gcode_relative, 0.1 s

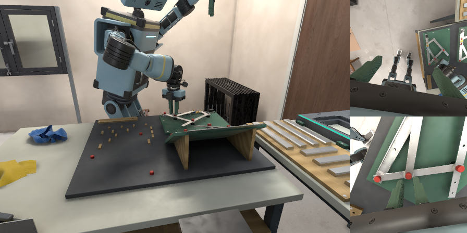R 341 -285 72, 0 0 -100, 94 -33 0, 21. L 483 16 556, 0 0 -100, 0 -100 0, 110. Base. Camera 571 -1240 445, -21 90 -38, 97 23 0

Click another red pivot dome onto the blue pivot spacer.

T1 G91 G1 X-10.4 Y-16.6 Z1.4 A0.0 B-0.1 C0.6 S25.9
